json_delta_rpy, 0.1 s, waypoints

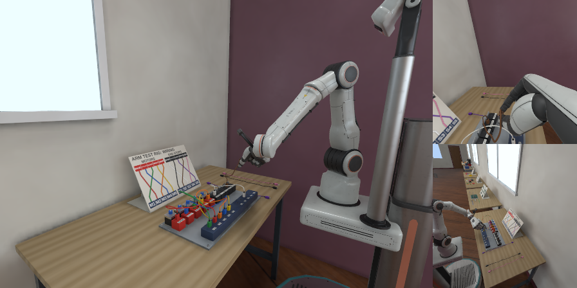R 493 107 246, 69 -21 -70, -10 -98 19, 0, tips 17 52 176, 23 79 178, 9 64 89, -15 61 80, -31 60 72. Base. Camera 69 1027 533, 52 -83 -19, -85 -53 2

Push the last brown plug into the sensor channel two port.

{"arm": {"position": {"x": -16.5, "y": 5.1, "z": -135.3}, "rotation": {"roll": 11.2, "pitch": 5.3, "yaw": -13.1}, "thumb": {"thumb_x": 6.5, "thumb_y": 23.2, "thumb_z": -8.1}, "index": {"index_x": 3.5, "index_y": -22.6, "index_z": -9.1}, "middle": {"middle_x": -0.1, "middle_y": 0.1, "middle_z": 0.1}, "ring": {"ring_x": -0.2, "ring_y": -0.1, "ring_z": 0.2}, "little": {"little_x": 0.7, "little_y": -0.3, "little_z": 0.5}}, "base": {"forward": 0.0, "left": -0.7, "turn_left": 0.0}}
